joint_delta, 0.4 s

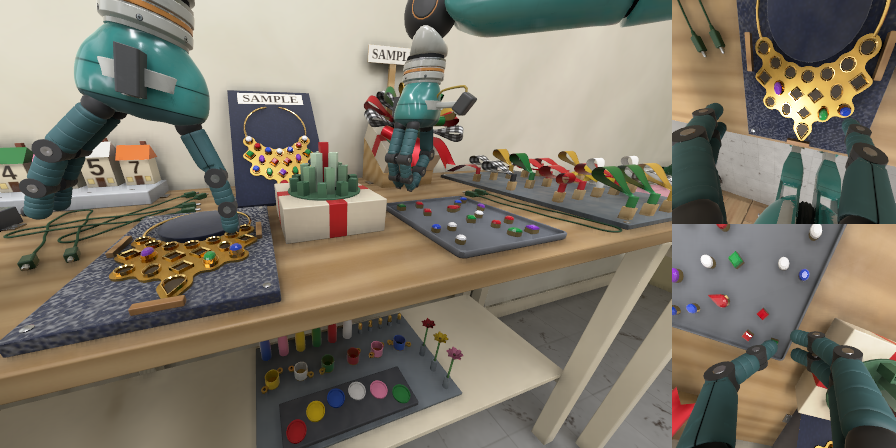R joints 91 64 -62 85 90 -93 -75, 560 -269 922, 0 1 -100, -43 90 1, 14, tips 0 -16 146, 12 15 147, -12 15 147. L joints 119 45 -92 100 -80 89 -11, 459 90 933, 0 25 -97, 2 -97 -25, 126, tips 0 75 146, 12 -74 147, -12 -74 147. Torso joints 437. Base. Head -16 23. Camera 193 -26 1010, 89 -26 -38, -28 -96 0

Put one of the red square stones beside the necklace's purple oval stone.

R475487495388476530394500t500499500i500500500m500500500 L500501500501500500500500t500500500 B500500500
